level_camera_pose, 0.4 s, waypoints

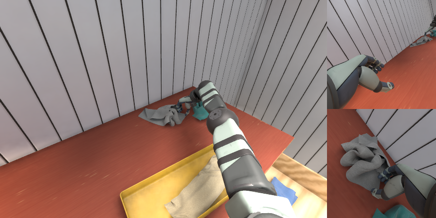R 107 524 688, -6 100 -5, -73 -1 68, 31, tips 13 17 104, 18 61 105, 3 62 105, -11 62 102. L -432 398 78, 36 79 50, 27 43 -86, 47, tips 12 -9 105, 18 -69 105, 3 -69 105, -11 -69 102. Base. Head -38 36. Camera 1401, 0 59 81, 100 0 0
R527631422494600495427499568031t500500500i500500500m500500500r500500500 L392600269536579550527543414047t500500500i500500500m500500500r500500500 B500500500 E500500

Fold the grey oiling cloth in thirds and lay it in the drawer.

R526633422495600495426500567032 L392599269536579550526543414047
